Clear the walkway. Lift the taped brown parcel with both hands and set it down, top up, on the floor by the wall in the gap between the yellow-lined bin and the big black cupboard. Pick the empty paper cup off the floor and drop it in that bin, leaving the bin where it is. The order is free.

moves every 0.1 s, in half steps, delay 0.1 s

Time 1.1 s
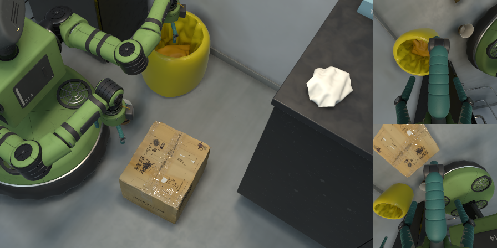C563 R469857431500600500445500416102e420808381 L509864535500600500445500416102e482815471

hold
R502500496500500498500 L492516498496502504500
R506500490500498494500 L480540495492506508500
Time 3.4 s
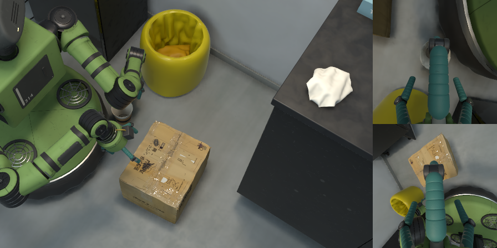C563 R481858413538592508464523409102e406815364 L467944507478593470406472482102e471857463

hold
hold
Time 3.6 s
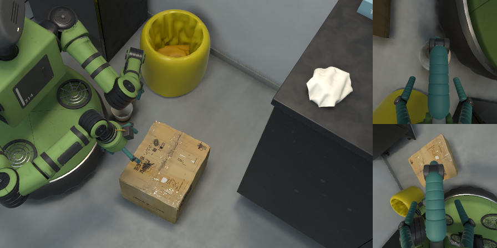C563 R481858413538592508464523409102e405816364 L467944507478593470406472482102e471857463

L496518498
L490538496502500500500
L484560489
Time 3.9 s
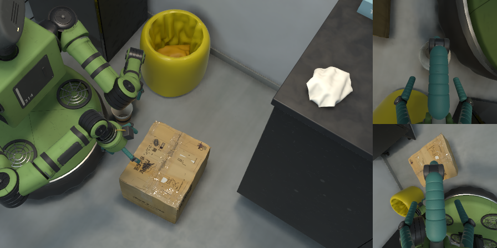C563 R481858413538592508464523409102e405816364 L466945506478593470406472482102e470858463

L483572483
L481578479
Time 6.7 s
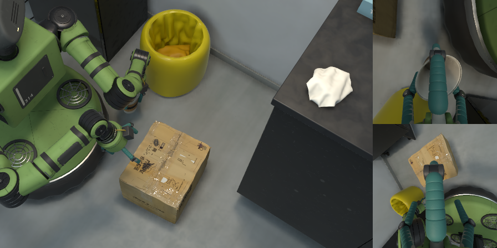C563 R481858413538592508464523409102e405816364 L474938506478594472405473482074e473850461

L564368544506498500500e537416517
L566370551506500498500
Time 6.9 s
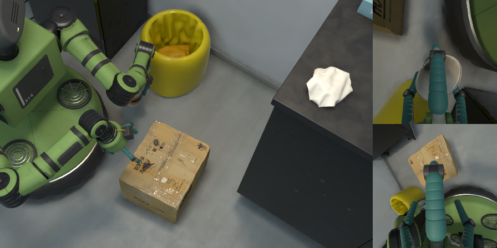C563 R481858413538592508464523409102e405816364 L478930508479594473406473481074e474847462

L568374557508500498500
L570378565508500498500
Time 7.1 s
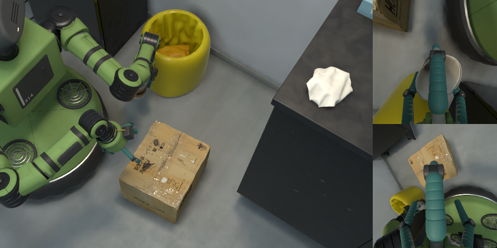C563 R481858413538592508464523409102e405816364 L484918512479595475405474480074e478838464

L569384573510500496500
L573392581510500496500
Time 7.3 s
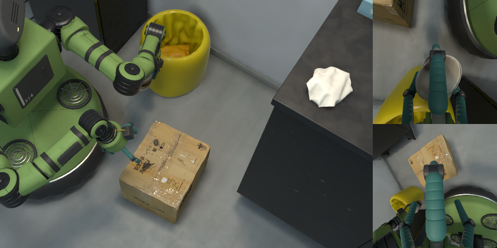C563 R481858413538592508464523409102e405816364 L488911516480595476405475480074e479835466

L573400591512500494500
L576414601512500494500
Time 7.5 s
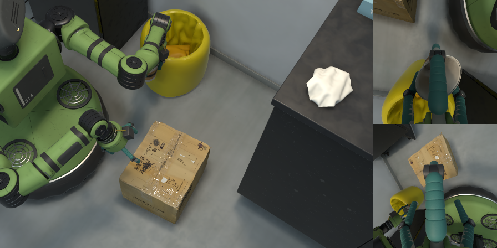C563 R481858413538592508464523409102e405816364 L493902521481596479405476480074e482831469

L576430611514502493500
L576456621514502493500
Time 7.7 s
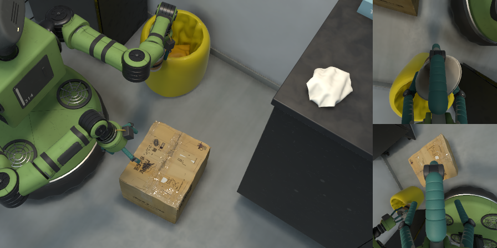C563 R481858413538592508464523409102e405816364 L499895528482597482405478479074e486828474

L573482627516502491500
L569516627516500491500
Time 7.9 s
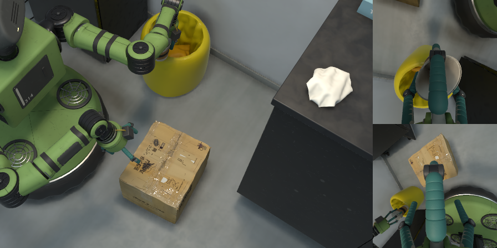C563 R481858413538592508464523409102e405816364 L506890540484598486404481479074e491826485

L563546622516500489500
L552568606516502489500
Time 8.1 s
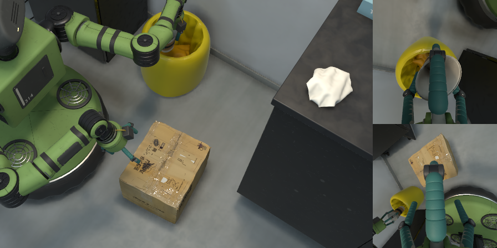C563 R481858413538592508464523409102e405816364 L510890547485598489404483478074e492827488

L541580586516502489500
L528574561514502491500
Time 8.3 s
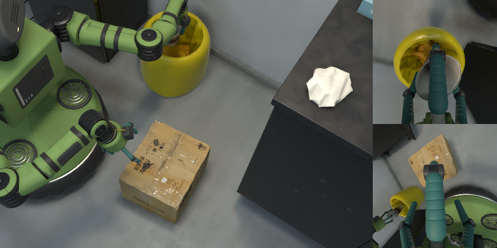C563 R481858413538592508464523409102e405816364 L514895556487599493403486478074e495830495

L518564541510500492528
L511542522506500494500
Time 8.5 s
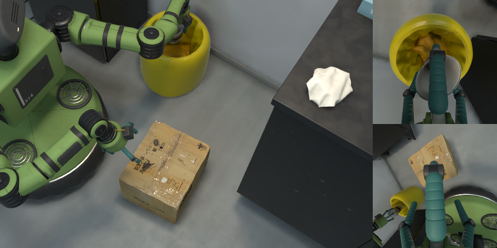C563 R481858413538592508464523409102e405816364 L516901561490599497403489478074e495834499

L506524512
hold
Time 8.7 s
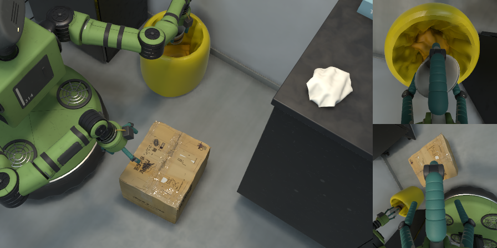C563 R481858413538592508464523409102e405816364 L518905564491600499403491478086e496837501

hold
hold
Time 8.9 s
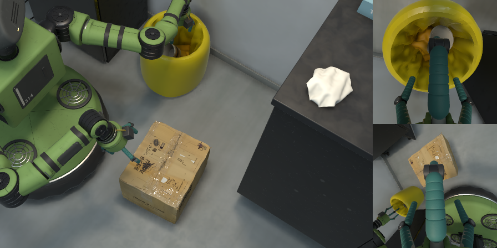C563 R481858413538592508464523409102e405816364 L518906565492600500403492478102e496837501

hold
hold
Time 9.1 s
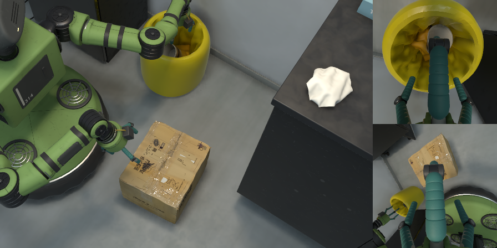C563 R481858413538592508464523409102e405816364 L518906565492600500403492478102e496837501

hold
hold
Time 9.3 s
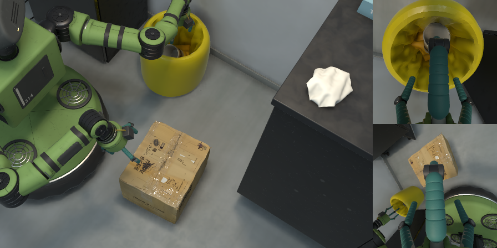C563 R481858413538592508464523409102e405816364 L518906565492600500403492478102e496838501

hold
hold
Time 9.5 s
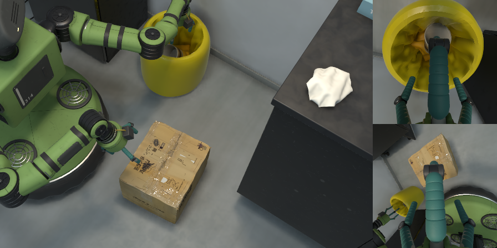C563 R481858413538592508464523409102e405816364 L518906565492600500403492478102e496838501

hold
hold
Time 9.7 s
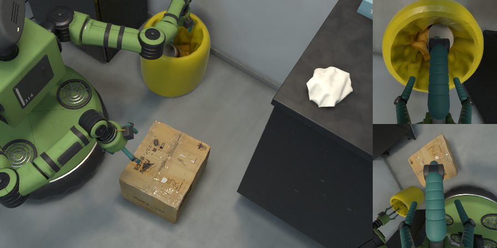C563 R481858413538592508464523409102e405816364 L518906564492600500403492478102e496838501

hold
hold
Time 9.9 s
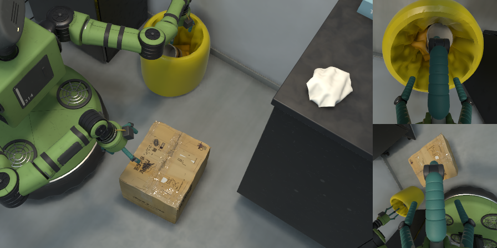C563 R481858413538592508464523409102e405816364 L518906564492600500403492478102e496838501

hold
hold
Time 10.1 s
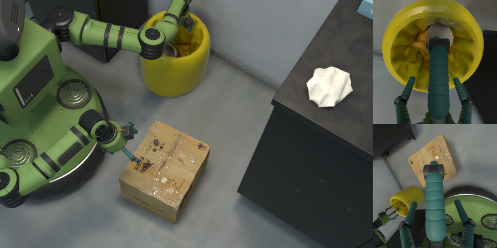C563 R481858413538592508464523409102e405816364 L518906564492600500403492478102e496838501

hold
hold
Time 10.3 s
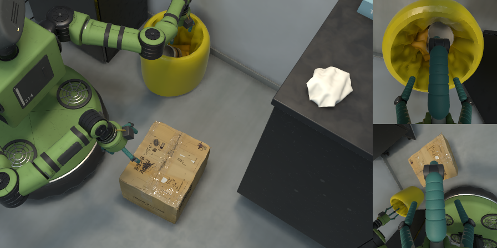C563 R481858413538592508464523409102e405816364 L518906564492600500403492478102e496838501

R510500490500498494500 L505496472494504496500
R521500481501494486460 L508490442486506489460
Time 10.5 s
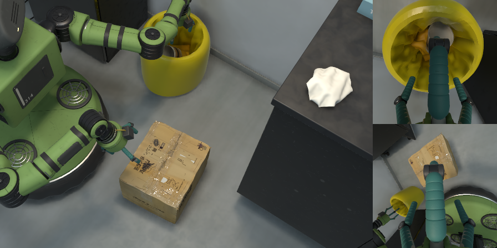C563 R481858413538592508464523409102e405816364 L518906564492600500403492478102e496837501

R531502465501490476460 L516484403477510481460
R536504453501488468460 L517478377471512475460
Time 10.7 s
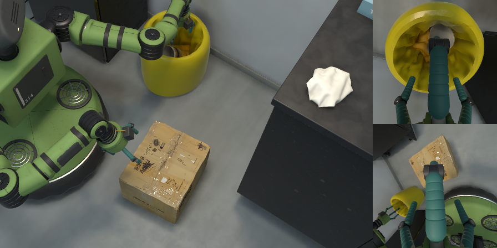C563 R482858412540591508465523409101e405816364 L518906562494600498402494479100e495836499

R536508447501486464460 L521476359467514473460
R532516445503484462460 L522472349467514473460
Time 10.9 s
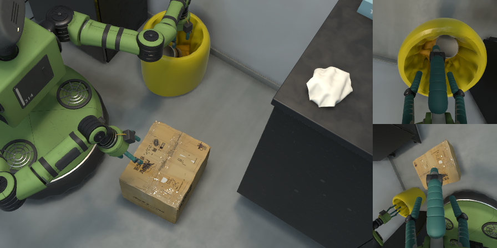C563 R485858408548587510471527408054e401820360 L520904551502599489401500483056e494831492

R524526447503484460460 L522472347469514473460
R518534451503484460462 L520472347469514475476
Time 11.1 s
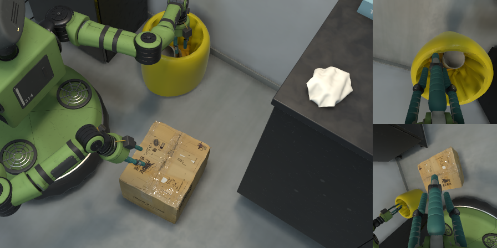C563 R488859404556582513478530407027e397824358 L522902539508598480401506486015e492827486

R510542456503484460500 L520470347471512475500
R505544464503484460500 L518470349473512477500
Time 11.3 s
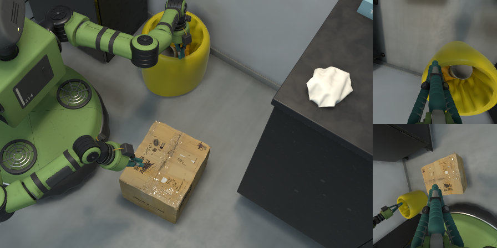C563 R489862400564575517485533407002e392829355 L524900528514595473401512489002e489824481

R501548468503484460500 L518470349475510477500
R499548472501484460500 L516468348477510479500
